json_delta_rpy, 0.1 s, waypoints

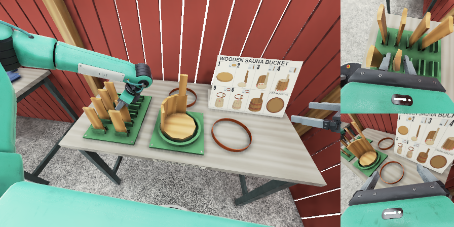R 495 -388 1065, 64 55 -54, 64 -77 -1, 110. L 545 314 948, -5 63 -78, 100 0 -6, 38. Base. Camera 130 11 1390, 66 10 -74, 15 -99 0

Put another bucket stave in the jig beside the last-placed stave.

{"right": {"position": {"x": 0.0, "y": 0.1, "z": 0.0}, "rotation": {"roll": 0.5, "pitch": 0.1, "yaw": 0.0}}, "left": {"position": {"x": 0.4, "y": -0.4, "z": 0.4}, "rotation": {"roll": 0.0, "pitch": -0.1, "yaw": -0.6}, "grip": 0.00}, "base": {"forward": 0.1, "left": -0.4, "turn_left": 0.0}}
